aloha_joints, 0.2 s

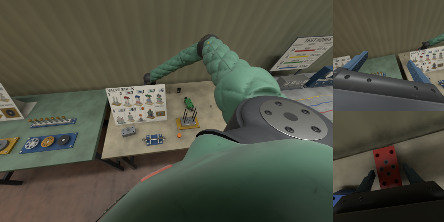R joints 82 42 -123 80 -122 47 91, 900 -400 29, 37 -21 -91, -49 -87 0, 78. L joints 12 54 17 136 -106 63 -15, 637 374 599, 80 -52 -30, -60 -72 -34, 110. Torso joints 858. Base. Head -35 54. Camera 123 -41 807, 48 -34 -81, -57 -82 1
[0.213, 0.935, 0.300, 2.375, -1.854, 1.104, -0.258, 1.00, 1.438, 0.729, -2.140, 1.394, -2.135, 0.825, 1.585, 0.71, 0.858, 0.000, 0.000, 0.000, -0.612, 0.940]

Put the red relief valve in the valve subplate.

[0.213, 0.935, 0.300, 2.375, -1.854, 1.104, -0.258, 1.00, 1.438, 0.726, -2.139, 1.392, -2.134, 0.825, 1.585, 0.71, 0.858, 0.000, 0.000, 0.000, -0.611, 0.940]
